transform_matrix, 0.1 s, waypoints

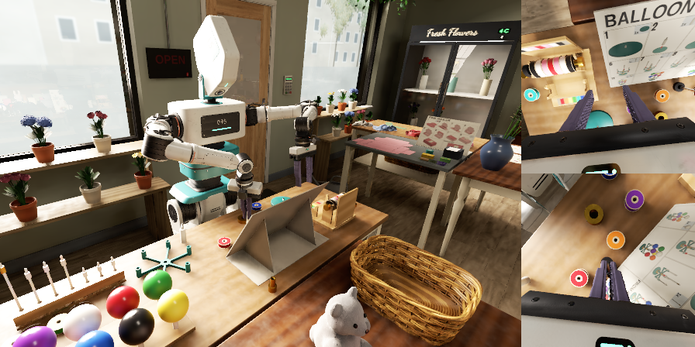R 393 -50 120, -12 19 -98, 83 56 1, 7. L 454 229 218, 15 0 -99, 0 -100 0, 63. Base. Camera 1174 -702 733, -68 63 -38, 67 74 3
right matrix: -0.544 0.831 -0.118 0.393 0.810 0.556 0.185 -0.050 0.220 0.005 -0.976 0.120; gripper: 0.007
left matrix: 0.988 0.000 0.153 0.454 0.000 -1.000 0.002 0.229 0.153 -0.002 -0.988 0.218; gripper: 0.063
base: 0.000 0.000 0.000

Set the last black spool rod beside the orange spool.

right matrix: -0.543 0.831 -0.117 0.394 0.810 0.556 0.186 -0.049 0.220 0.007 -0.976 0.119; gripper: 0.036
left matrix: 0.988 -0.007 0.154 0.454 -0.007 -1.000 0.000 0.230 0.154 -0.001 -0.988 0.218
